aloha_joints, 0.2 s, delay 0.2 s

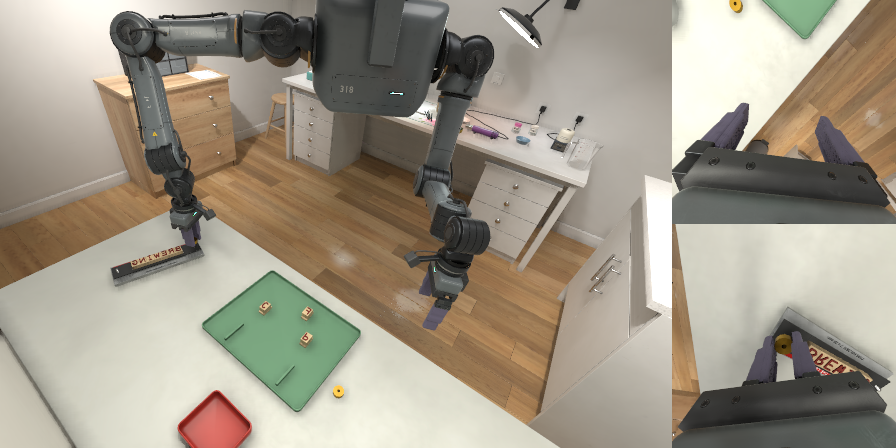R joints 27 91 -89 107 -30 -15 -156, 183 -516 854, 0 -1 -100, 96 -27 0, 24. L joints 15 -6 -11 94 11 -104 80, 520 125 977, 8 -12 -99, -98 19 -10, 94. Torso joints 645. Base. Camera 973 -172 1580, -77 10 -63, 5 99 10
[0.268, -0.109, -0.189, 1.633, 0.188, -1.821, 1.398, 1.00, 0.480, 1.583, -1.553, 1.875, -0.518, -0.264, -2.728, 0.26, 0.645, 0.000, 0.000, 0.000]

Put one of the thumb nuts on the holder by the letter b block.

[0.268, -0.109, -0.190, 1.633, 0.188, -1.821, 1.399, 1.00, 0.478, 1.575, -1.553, 1.870, -0.518, -0.267, -2.726, 0.22, 0.645, 0.000, 0.000, 0.000]
